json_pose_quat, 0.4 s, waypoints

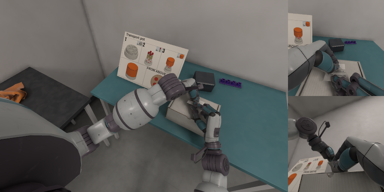R 567 2 149, 66 74 -13, 40 -20 89, 0, tips 22 44 152, 26 61 153, 8 56 79. L 634 11 123, 15 -55 -82, -96 -27 1, 0, tips 23 -51 152, 26 -67 155, 9 -54 85. Base. Head 29 50. Camera 119 37 674, 56 31 -77, 48 -88 0
{"right": {"position": [0.567, 0.002, 0.149], "rotation": [0.093, 0.416, 0.624, 0.655], "gripper": 0.000, "thumb": [0.022, 0.044, 0.152], "index": [0.026, 0.061, 0.153], "middle": [0.008, 0.056, 0.079]}, "left": {"position": [0.634, 0.011, 0.123], "rotation": [0.184, 0.762, -0.574, 0.239], "gripper": 0.000, "thumb": [0.023, -0.051, 0.152], "index": [0.026, -0.067, 0.155], "middle": [0.009, -0.054, 0.085]}, "base": [0.000, 0.000, 0.000], "head": [0.503, 0.881]}

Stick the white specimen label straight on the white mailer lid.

{"right": {"position": [0.568, 0.002, 0.149], "rotation": [0.094, 0.416, 0.625, 0.654], "thumb": [0.022, 0.050, 0.150], "index": [0.027, 0.056, 0.152], "middle": [0.008, 0.055, 0.079]}, "left": {"position": [0.635, 0.011, 0.119], "rotation": [0.183, 0.762, -0.573, 0.237], "thumb": [0.022, -0.060, 0.149], "index": [0.027, -0.057, 0.152], "middle": [0.009, -0.055, 0.080]}}
